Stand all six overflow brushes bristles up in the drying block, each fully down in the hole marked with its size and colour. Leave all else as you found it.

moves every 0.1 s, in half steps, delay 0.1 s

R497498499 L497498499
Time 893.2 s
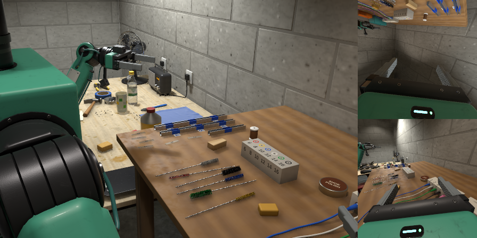C522 R585587367502507600599486499110e508630284 L474563525596507472528499596110e381634503

R497496499 L497500499
R499490498e501492502 Le499498494
R499480498e501482502 Le499492487
R497474499e501474502 Le496488481
R497470499e501470502 Le494486478
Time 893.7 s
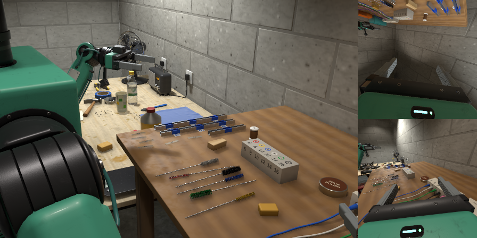C522 R585584367502507600599486499110e508627284 L474563525596507472528499596110e380633501

R497464499e501464502 Le495484475
R499460498e503460501 Le495480473
R499460498e503460501 Le493480472
R498462501e501462502 Le494480474
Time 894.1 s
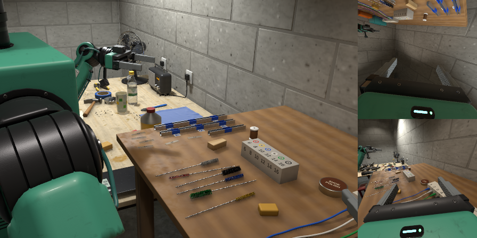C522 R585576367502507600599486499110e508618284 L474563525596507472528499596110e379628495

R498464501e501466502 Le496480477
R497468499e501470502 Le496482481
R497476499e501478502 Le496486486
R497484499e501486502
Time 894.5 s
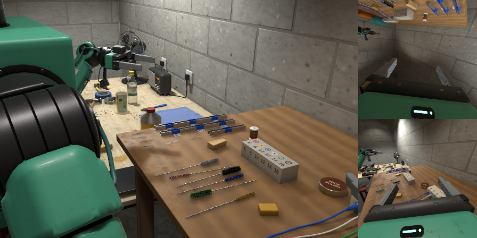C522 R585569367502507600599486499110e508612284 L474563524596507472529499596110e378625491

Re503494501
hold
hold
hold
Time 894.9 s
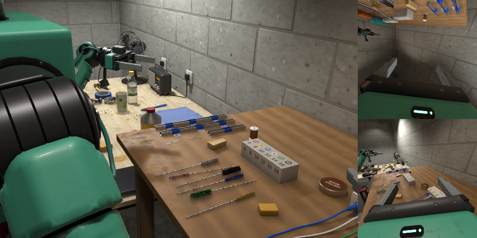C522 R585568367502507600599486499110e508611284 L474563525596507472528499596110e378624490

hold
Le484490507
Le445474521
Le417456533
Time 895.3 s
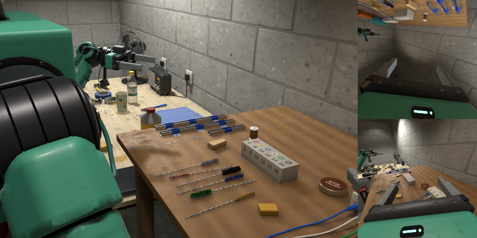C522 R585568367502507600599486499110e508611284 L474563524596507472529499596110e372622492

R497496499 L496498500e413446538
Le419442536
Le425436535
Le432432534
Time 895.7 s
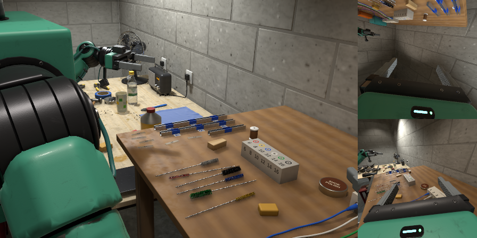C522 R585568367502507600599486499110e508611284 L474563525596507471529499596110e354609500

Le438428532
Le447426532
Le453424530
L499498498e459426529
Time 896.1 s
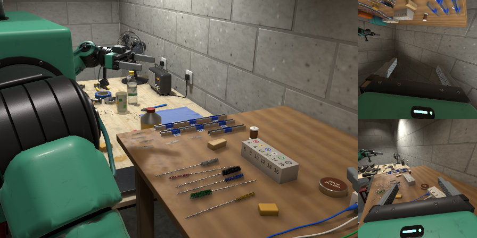C522 R585568367502507600599486499110e508611284 L474563525596507471529499596110e342593507

Le468432524
hold
hold
hold
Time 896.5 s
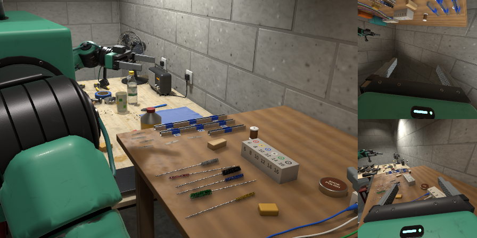C522 R585568367502507600599486499110e508611284 L474563524596507471529500596110e337585510

hold
L506500490502500499460
L514504477502500499460
L527512456503502501460
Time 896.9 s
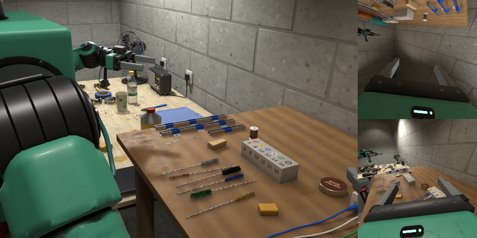C522 R585568367502507600599486499110e508611284 L476564522596507472529499596076e338584510

L539518437503508501460
L552524420507516500460
L560530406513524502469
L563532402517536501500e590534530
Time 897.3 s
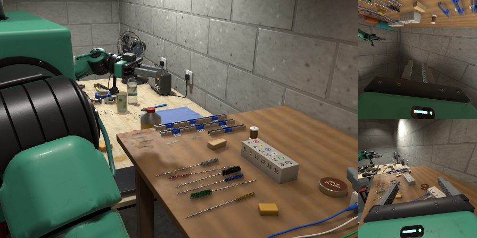C522 R585568367502507600599486499110e508611284 L487569506592509461539494592014e346584516

L563534402523546503500e616556522
L563536402527558502500e641554521
L559536404532566502500e656540519
L555534409533568504500e664526514
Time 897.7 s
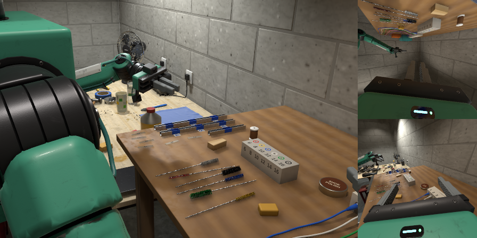C522 R585568367502507600599486499110e508611284 L501577485569521431572479566014e374595521

L552534415535568505500
L548534420534568503500
L542532426533568504500
L539532433533566504500
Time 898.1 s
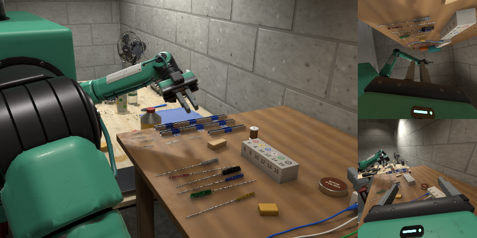C522 R585568367502507600599486499110e508611283 L512585468527542414594471515014e410595521

L538532438534566503500
L532532444534566503500
L528532449533568501500e634438462
L523532453532566502500e623408471
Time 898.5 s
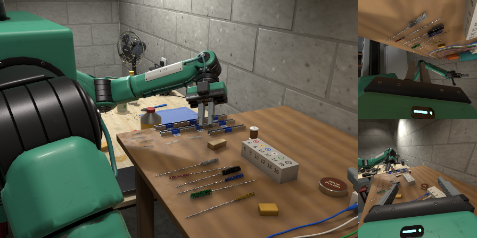C522 R585568367502507600599486499110e508611283 L520593455483563424588476460014e441585514

L520532460534566503500e615386471
L520534467533564501500e609388456
L519536470531560500500e600402441
L515538475526548501500e580428439
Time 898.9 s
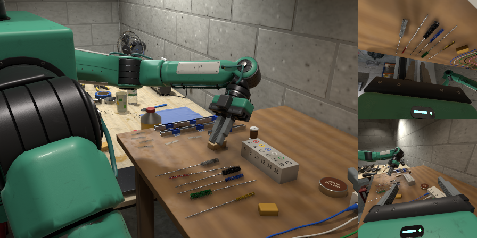C522 R585568367502507600599486499110e508611283 L525601447452577457559492419014e464562505

L511540479519534500500e556460446
L505534488509518499500e532484464
L501524495502506499500e515494482
L500514500e508488493
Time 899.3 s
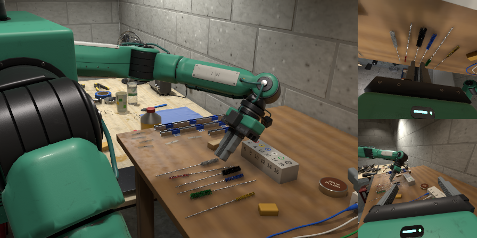C522 R585568367502507600599486499110e508611283 L527608444446579473544499410014e472556497

Le505486497
hold
hold
hold
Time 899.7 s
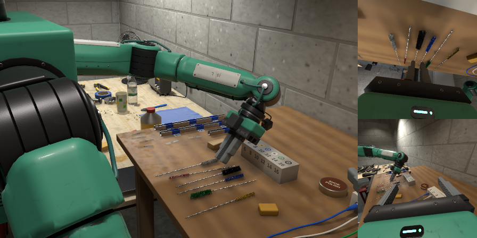C522 R585568367502507600599486499110e508611283 L527609444446579472545499410014e472554497

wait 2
L496498500
L494498501
hold
L496498500
hold
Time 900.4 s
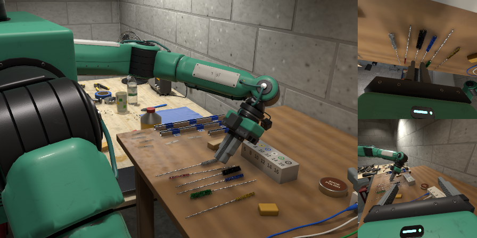C522 R585568367502507600599486499110e508611283 L527609444446579472545499410014e472554498

hold
L488508500502502499500
L480520498502504499500
L477534497
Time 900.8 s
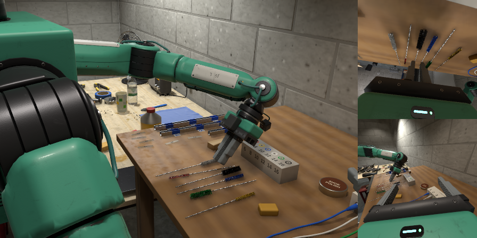C522 R585568367502507600599486499110e508611283 L525611444446580474543500410014e471555499

L482540497501502502500
L490536499
L496526500
L496518500
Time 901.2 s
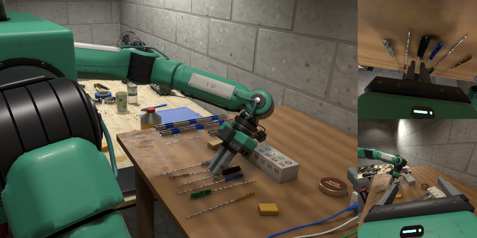C522 R585568367502507600599486499110e508611283 L523619444445579475542500409014e470559498

L497512499
L498504501
hold
hold
L498500501501500497486
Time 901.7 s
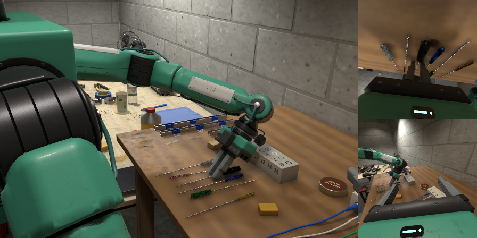C522 R585568367502507600599486499110e508611283 L523621444445579475542500409014e470560498

hold
hold
L497500499500500500500
L497492499
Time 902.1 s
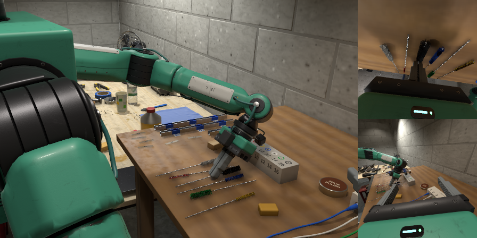C522 R585568367502507600599486499110e508611283 L523621444445580475542500409002e470560498

L497480499
L500458500
L507434500e508464498
L518414499503500493500e512430497
